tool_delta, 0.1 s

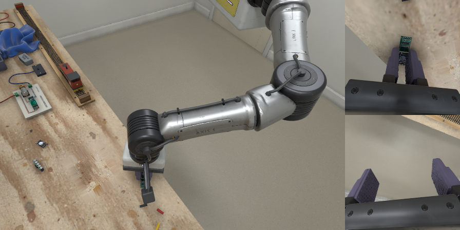R -277 332 766, 1 100 -3, -91 2 40, 94. L -20 570 283, -1 100 0, -100 -1 4, 15. Camera 588, 7 76 64, 100 -9 0

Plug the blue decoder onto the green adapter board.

R500500500 L500500500500500500485
